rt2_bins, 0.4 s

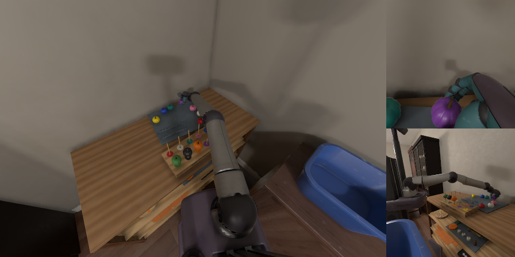R 904 108 64, 25 36 -90, 97 -5 25, 47, tips 16 12 124, 24 75 126, 7 74 125, -10 43 56, -22 42 51. Base. Head -8 50. Camera 20 143 759, 63 -9 -77, -14 -99 0

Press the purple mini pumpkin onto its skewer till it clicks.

0 90 118 171 128 128 128 168 128 128 128 128 128 128 128 128 128 128 128 128 128 128 128 128 128 128 128 128
